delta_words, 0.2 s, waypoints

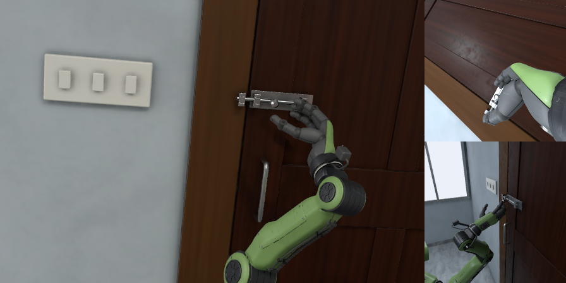R 176 175 1082, -80 -39 46, 58 -29 76, 73, tips 15 3 124, 20 91 125, 5 90 125, -13 91 121. Camera 1369, 2 23 97, 100 -10 0

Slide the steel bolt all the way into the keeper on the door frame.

R right 8 near 39 tipaway 3 tipright 1 open 1t500500500i500500500m500500500r500500500
